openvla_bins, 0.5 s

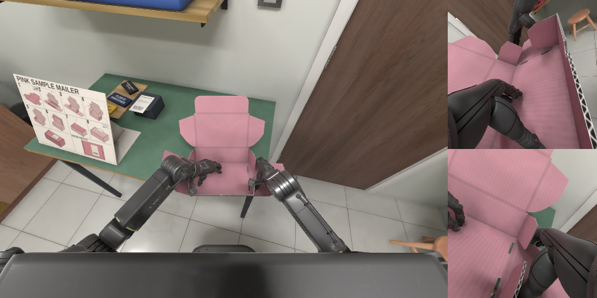R 121 106 689, -27 48 83, 14 -84 53, 81, tips 13 -23 96, 18 102 96, 3 102 98, -11 103 95, -24 99 77. L -56 115 700, 2 54 84, -82 49 -29, 81, tips 13 11 103, 18 -88 105, 3 -91 105, -11 -90 102, -24 -88 86. Base. Head 0 56. Camera 1438, 0 -56 -83

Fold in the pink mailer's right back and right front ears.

104 129 130 126 123 118 255 128 128 128 128 128 128 128 128 128 128 128 128 128 128 128 127 128 128 128 128 128 232 128 128 128 128 128 128 128 129 128 128 128 128 128 128 128 128 128 128 128 128
